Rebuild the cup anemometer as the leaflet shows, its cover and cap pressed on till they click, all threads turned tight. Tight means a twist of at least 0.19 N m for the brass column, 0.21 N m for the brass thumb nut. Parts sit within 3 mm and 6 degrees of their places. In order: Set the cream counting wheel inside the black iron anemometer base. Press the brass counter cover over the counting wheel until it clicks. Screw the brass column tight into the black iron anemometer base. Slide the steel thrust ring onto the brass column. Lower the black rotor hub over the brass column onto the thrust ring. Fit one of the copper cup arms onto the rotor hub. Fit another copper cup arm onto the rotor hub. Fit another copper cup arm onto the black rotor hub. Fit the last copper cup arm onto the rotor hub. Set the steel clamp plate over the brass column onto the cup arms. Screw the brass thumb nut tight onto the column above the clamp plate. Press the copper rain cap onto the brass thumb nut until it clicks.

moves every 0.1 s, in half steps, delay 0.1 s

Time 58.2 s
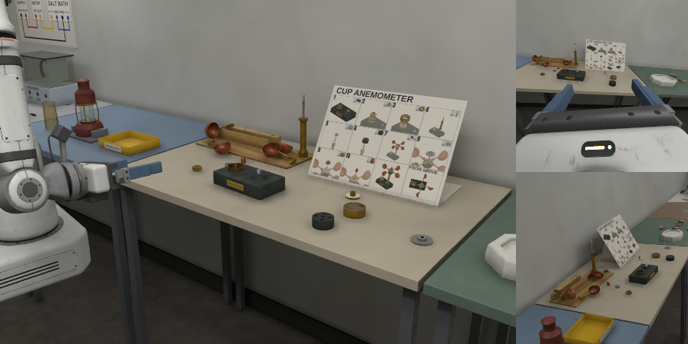C520 R442584496570506572571481432110e382497490

hold
R500496500
R500482500e500484500
R500466500e501466498
R500454500e499454502
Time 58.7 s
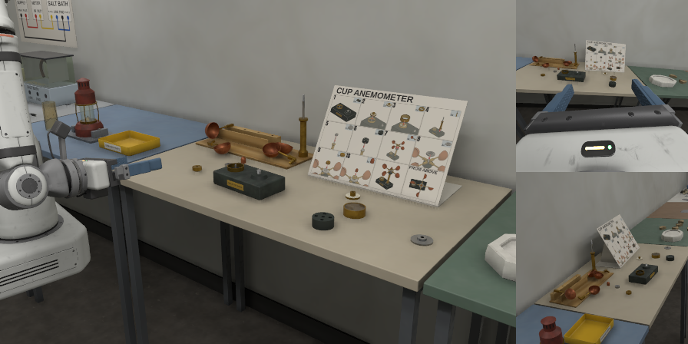C520 R442581497570506572571481433110e382495491

R500446500e494452510
R500450500e496454507
R500456500e500458500
R501460498e502460497
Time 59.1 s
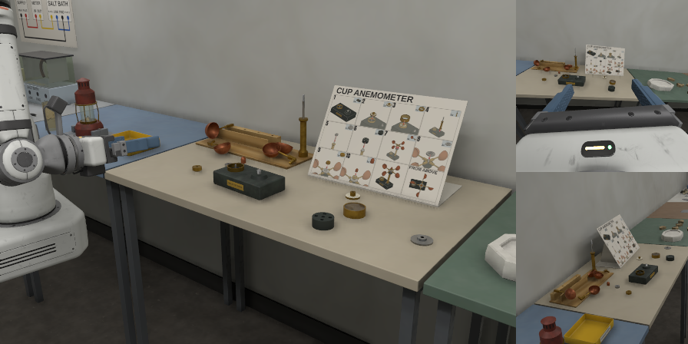C520 R442569496570507572571481432110e381483492

R500460500e501458498
R499458502e501458498
R500464500e505460492
R500480500e507472485
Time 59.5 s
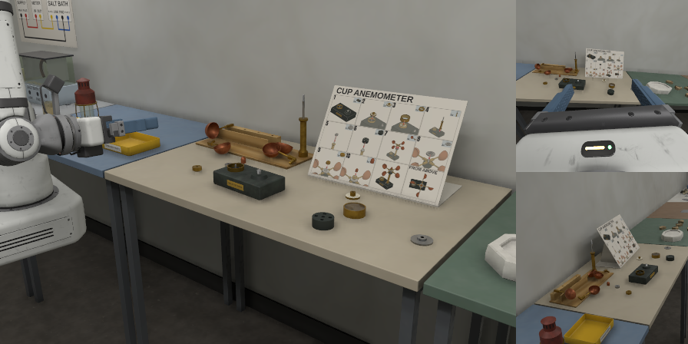C520 R442561496570506572571481432110e381476492

hold
hold
hold
hold
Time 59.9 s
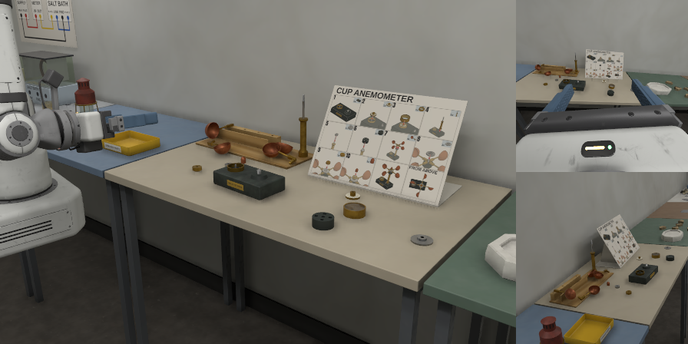C520 R442560497570506572571481432110e382473490

hold
B503500500
B510500500
B521500500
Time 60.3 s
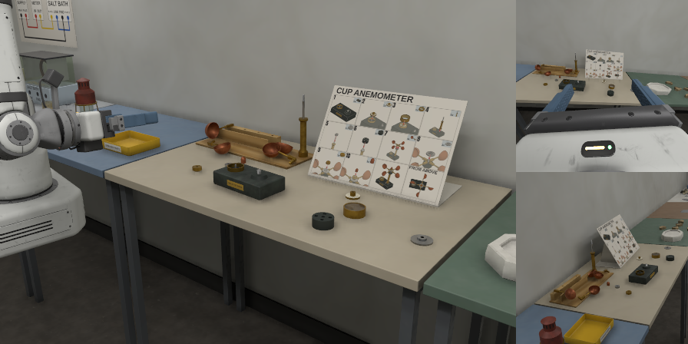C520 R443560497570506572571481432110e384473491

B531500500
B539500500
B546500500
B550500500
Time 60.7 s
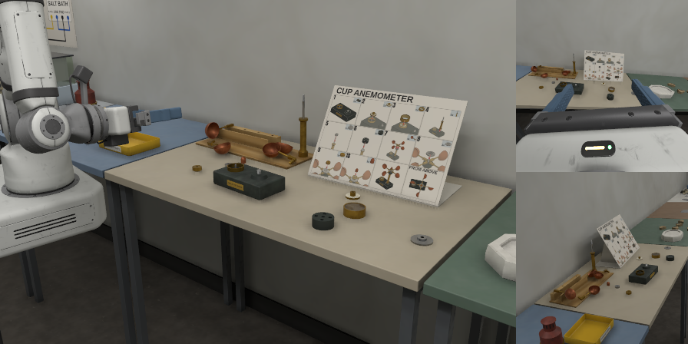C520 R456560508570506572571481432110e396473501

B551500500
B549500499
B544500499
B537500499
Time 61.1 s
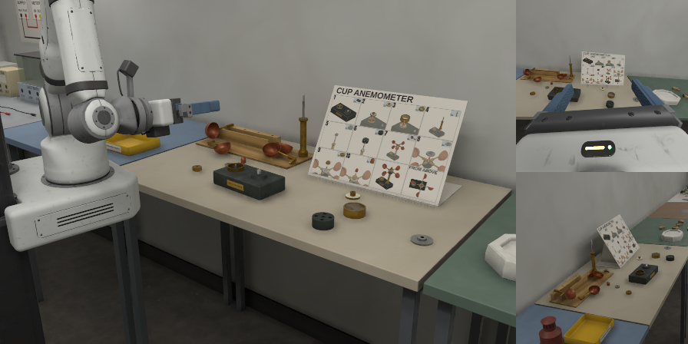C520 R472560521570507572571481432110e412473514

B529500499
B518500499
hold
hold
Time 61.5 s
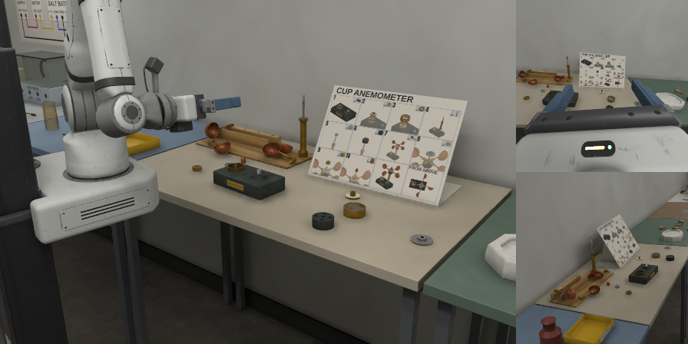C520 R479560526570507572571481433110e418473519

hold
hold
hold
hold
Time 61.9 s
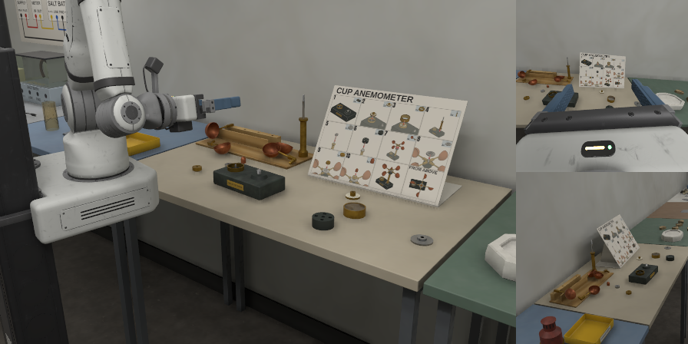C520 R478560526570507572571481432110e419473519

hold
hold
R515512514500498504460 B500500500
R533526530498494511460
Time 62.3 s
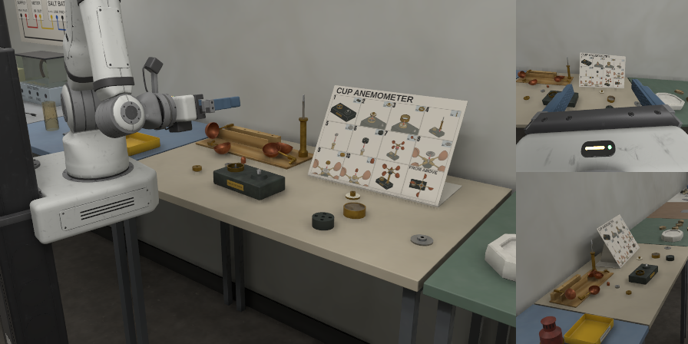C520 R479561527569507572572481433110e419473519

R554542549497490517460
R569554563495488523460
R578562571492488523460
R582566573490490524460
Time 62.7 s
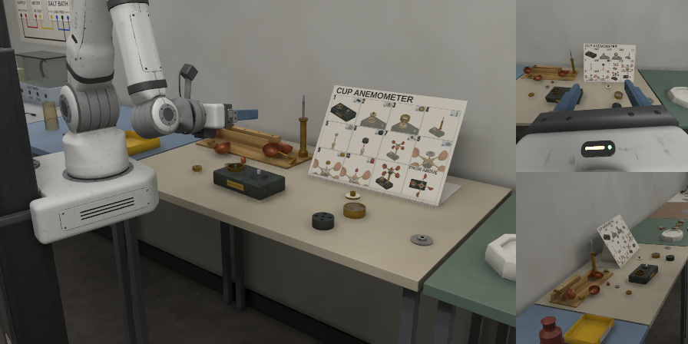C520 R491570537562518576578489439079e427475520

R583566574487492525464
R583566574485496524500
R583566574484500521500
R584566572483502520500
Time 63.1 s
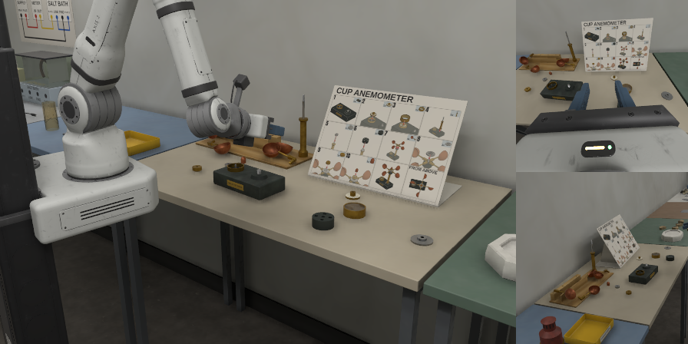C520 R511586555553537576583498444039e446480528

R584566572481504519500
R584566572481506519500
R586564571481510519500
R586564571480514516500
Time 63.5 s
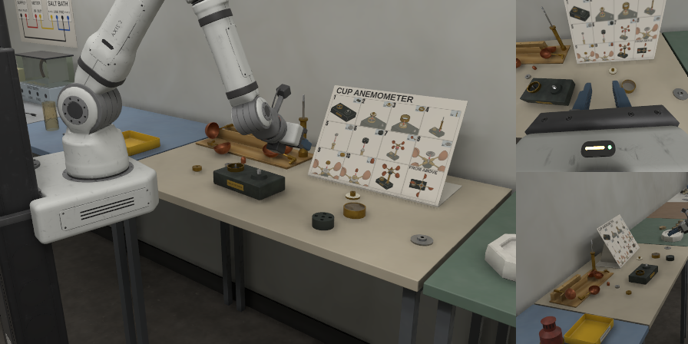C520 R526598569549552570581502442038e457484536

R586564571481516514500
R586564571481520514500
R587564569483522513500
R584564569484524511500
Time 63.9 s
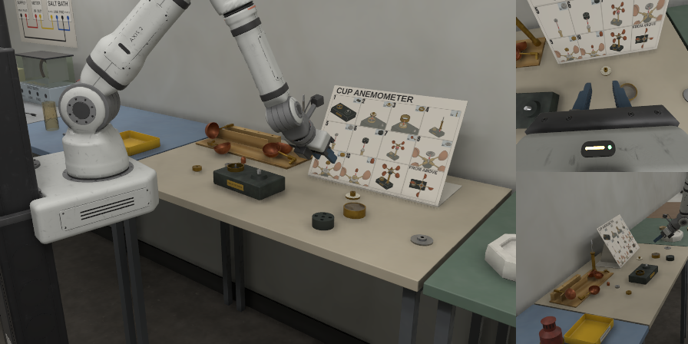C520 R545612584550566556573502432038e468491549

R578566564486526510500
R569564555489524510500
R546552536492516505500
R524536518496508502500
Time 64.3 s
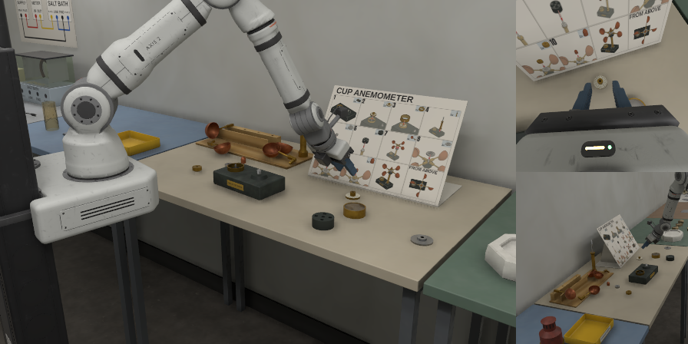C520 R561627598553575541560500420038e480505565

R510520504
R504510500
R502504501
R502502501
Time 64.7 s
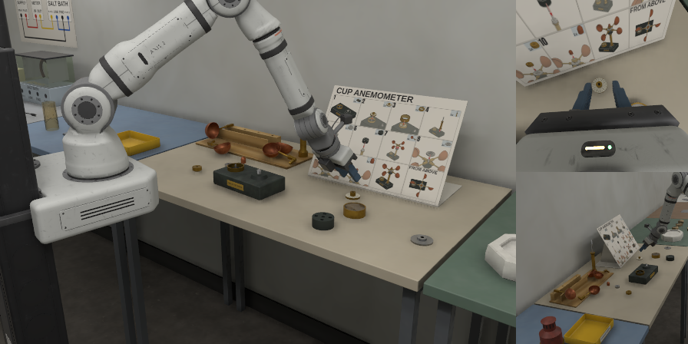C520 R562630599553575540559500420038e482508566

hold
hold
hold
R505516510
R513534520
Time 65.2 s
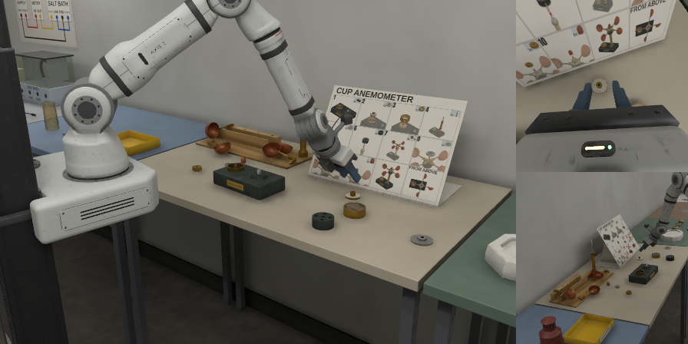C520 R562630599553575540559500420038e482508566

R517546525
R516546524
R508538514
R503528507
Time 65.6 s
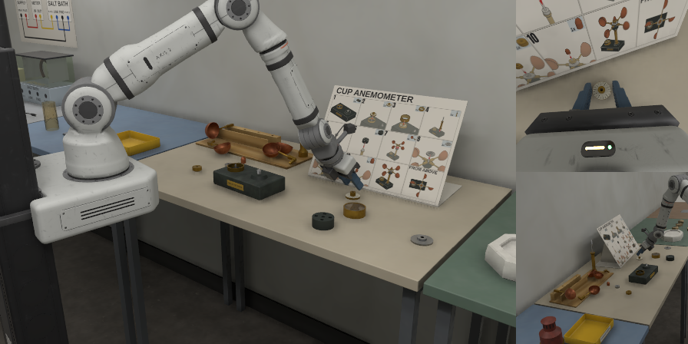C520 R565638604553575540559500420038e487516570

R500516500
hold
hold
R500500500498500499462
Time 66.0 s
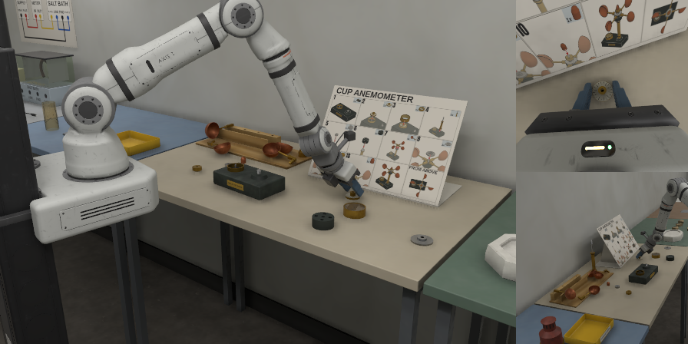C520 R566643605553575540559500419038e488519570

hold
hold
hold
hold
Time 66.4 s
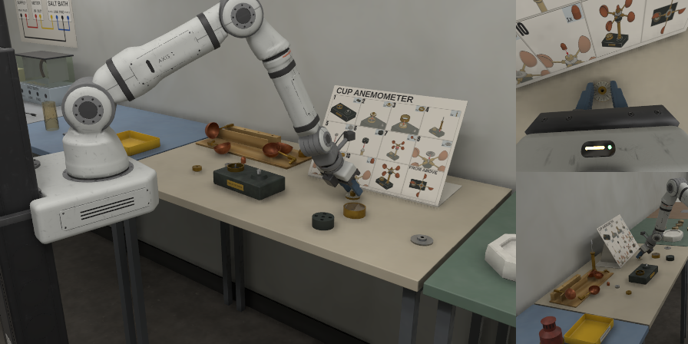C520 R566643605554575539559499420026e488519571

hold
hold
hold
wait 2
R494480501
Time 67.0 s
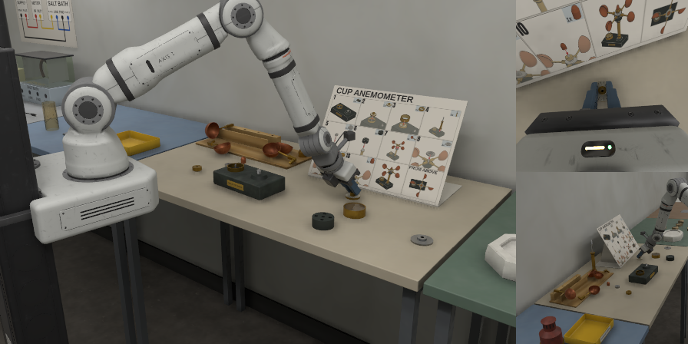C520 R566643605553575539559500419015e488519571

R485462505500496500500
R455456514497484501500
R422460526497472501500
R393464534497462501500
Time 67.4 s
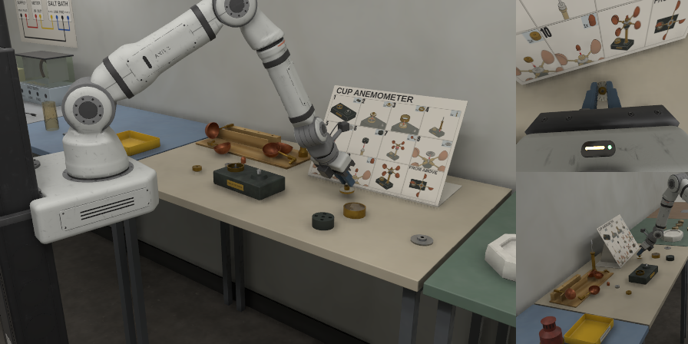C520 R559636607550576542565499424016e485513571

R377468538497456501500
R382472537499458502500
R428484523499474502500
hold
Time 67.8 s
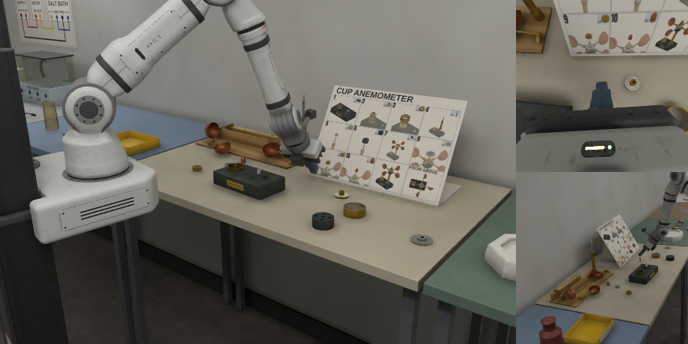C520 R535629614537576553584497445000e476502572

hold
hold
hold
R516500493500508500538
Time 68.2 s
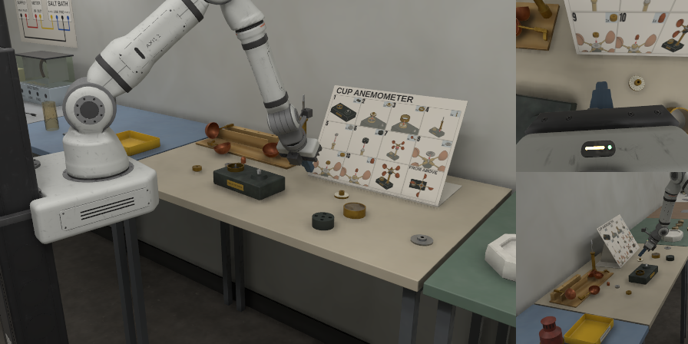C520 R535629614536577553585497447000e475501572

R536500485500516500500
R556498474502526501500
R571498467503532499500
R573500466503534499500
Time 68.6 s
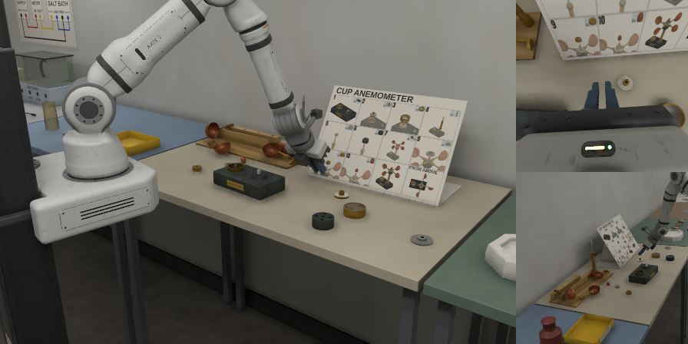C520 R546629609544576547574498433020e478503570

R565502472504530500500
R542506482503520499500
R521510492
R507510497500502500500
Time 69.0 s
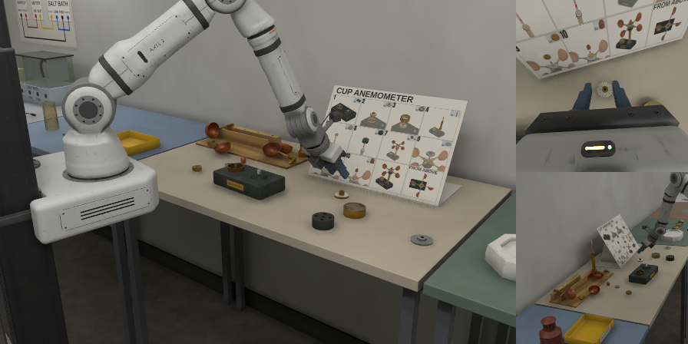C520 R555631605551575542564500423038e480506570

R503506499
hold
hold
hold
hold
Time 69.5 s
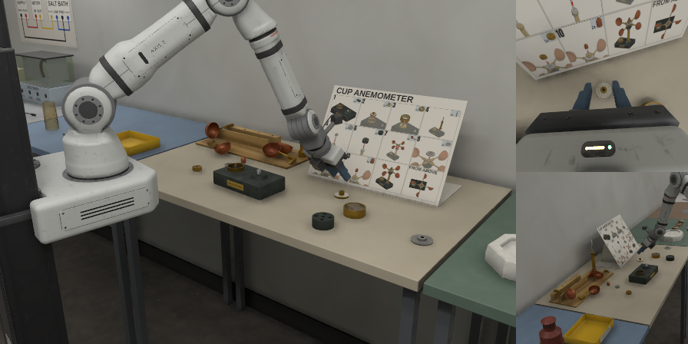C520 R556631605551575542563500423038e481507570

hold
R503516502500502500500
R508532505
R510540506
R507538504
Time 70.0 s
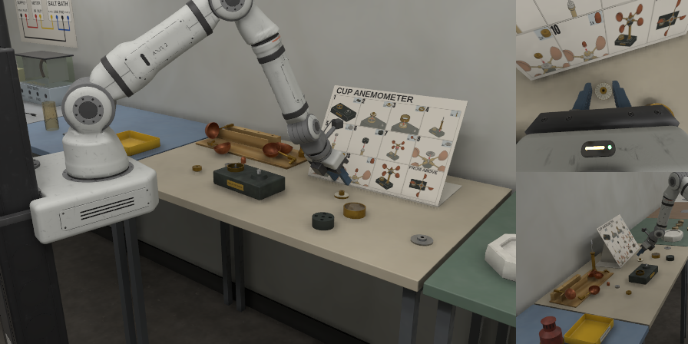C520 R557637606551576541563500422038e484512571

R502532501
R500526500
R500514500
R500504500
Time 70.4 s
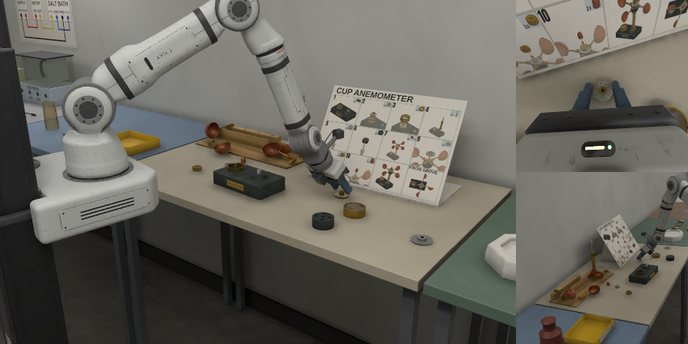C520 R558642606551576541563500422038e486516572

hold
R500500500501500498462
hold
R500500500500500500500
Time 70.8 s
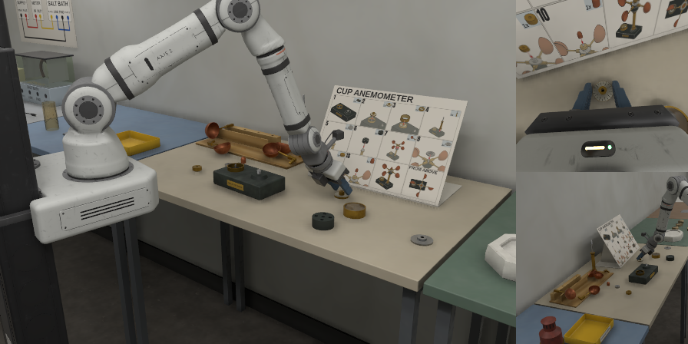C520 R558642606552575541563500422038e487516572

hold
hold
hold
hold
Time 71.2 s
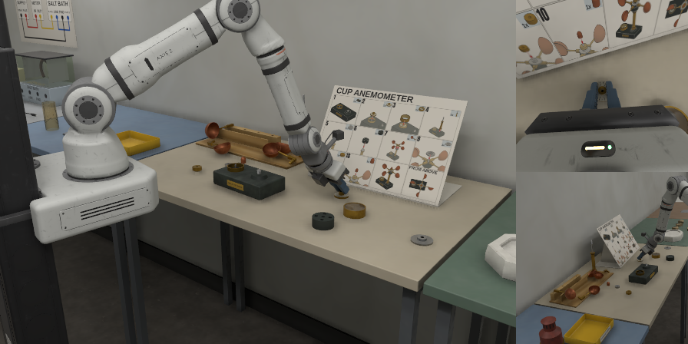C520 R558642606551575541563500422015e487516572

hold
R494482501
R486464503500496500500
R459456512497488501500
R430460522497480501500
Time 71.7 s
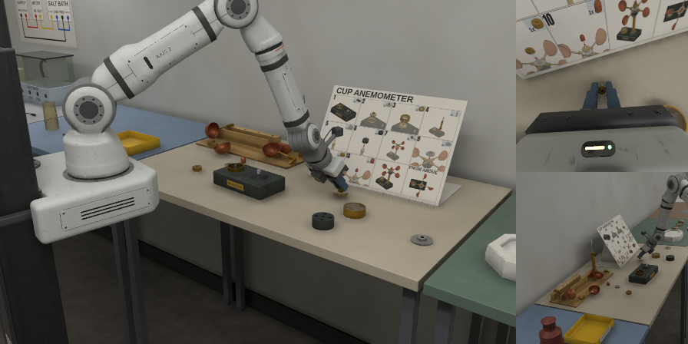C520 R557639607551575542563500423015e485513571

R403462531497472501500
R386464535497466501500
R379464535500464500500
R378464536500462500500
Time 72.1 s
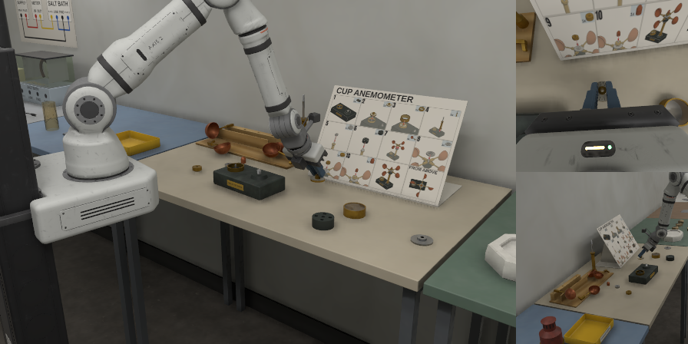C520 R534630613541576550579498438015e473499573

R378466536501462498500
R378468536503462499500
R376476535503462499500
R374484534502460501500
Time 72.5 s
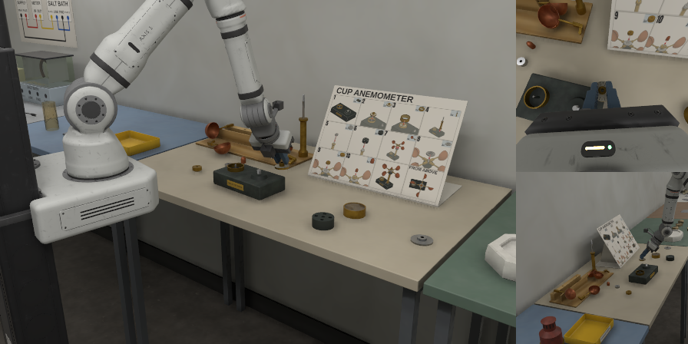C520 R508623621527575560592497462015e464490575

R378496529502460504500
R390506525502464504500
R420508518502472504500
R450506511501482503500
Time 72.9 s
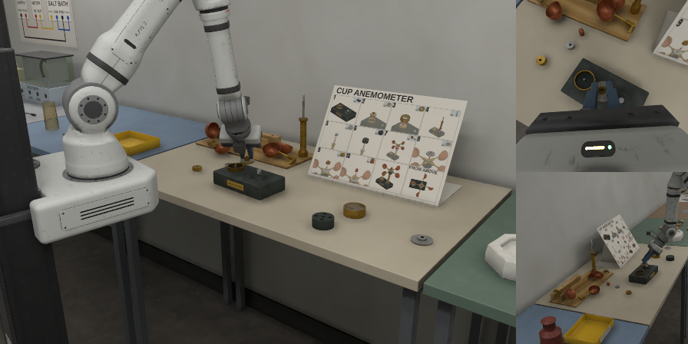C520 R486622626511575565599498485015e460488578

R472502506501490503500
R486502503
R494500501500498500500
hold
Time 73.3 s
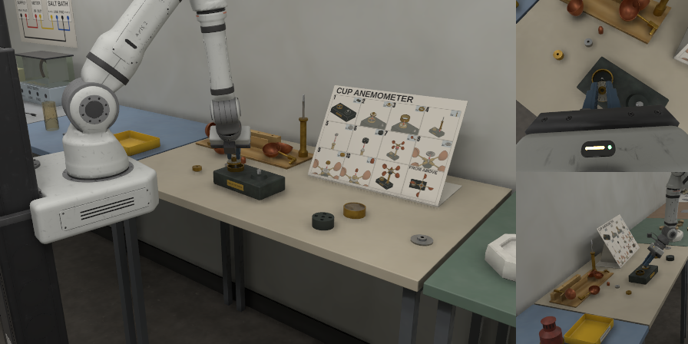C520 R479623628504575566600500494015e459489580

hold
R500500500
hold
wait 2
R502504515
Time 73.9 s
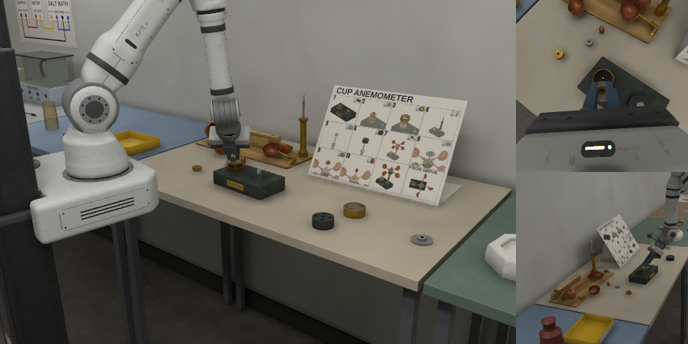C520 R478623628504575566600500494015e459489580

R504510531497500501500
R505514541494500501500
R504514538
R502514523
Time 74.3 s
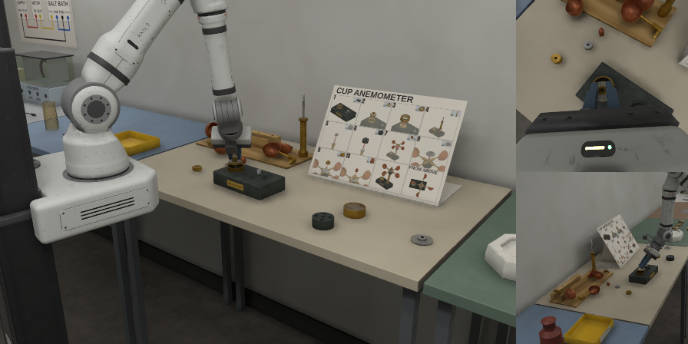C520 R479626635503577564600500494015e459491586

R502512508
R500512500
R498510499
R500506500
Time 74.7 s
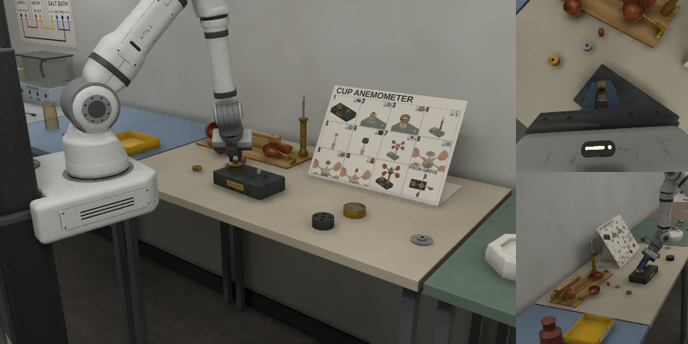C520 R479629636503576564600500494015e461493588

hold
hold
R498506499
R498514499
R500516500
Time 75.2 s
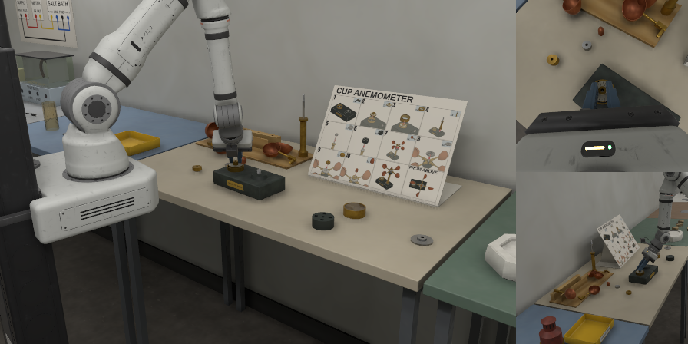C520 R479630636504576564600500494015e462495589

R500514500
hold
hold
R500506500497500501510
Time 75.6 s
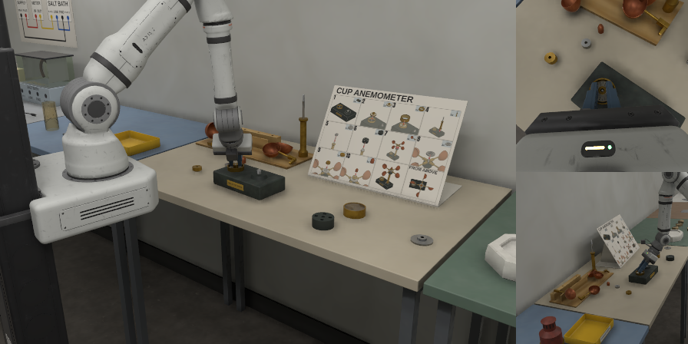C520 R480632636504576565600500494015e463496589

R500506500497500501506
hold
R500506500
R501498498
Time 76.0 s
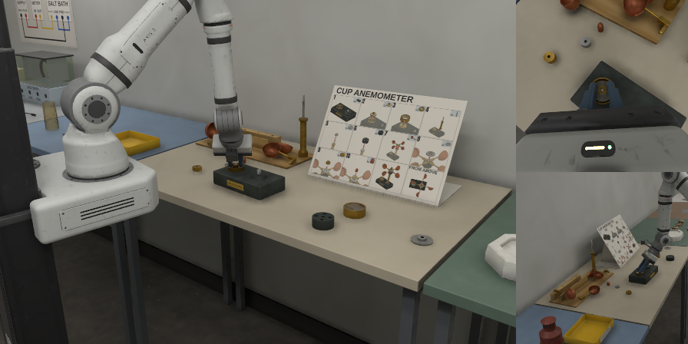C520 R480633636504577564600500494021e464496590

R500482493
R505468489500502500500
R526464474500512500500
R552470459499522502540
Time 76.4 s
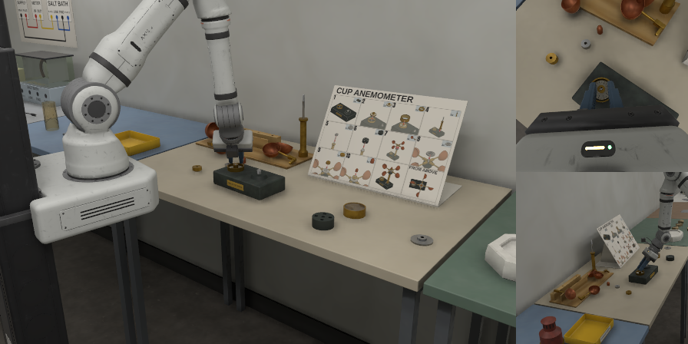C520 R482627634506577564600500491021e461492585

R579480446499532502540
R595488435500540500540
R602492427500542500540
R604496426500542500540
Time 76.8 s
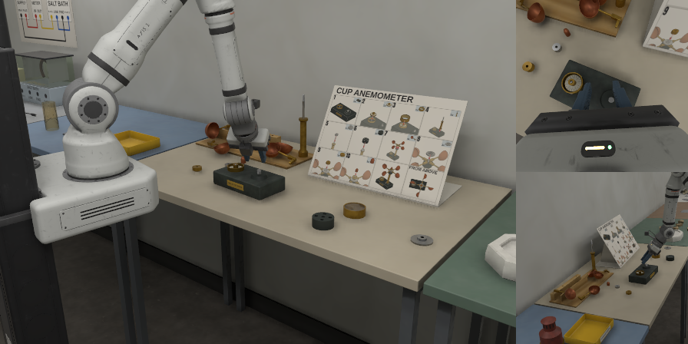C520 R501624620522577560594501465048e463490575

R603502423497540501533
R601506422497538501500
R598508420498538499500
R598508420498536499500
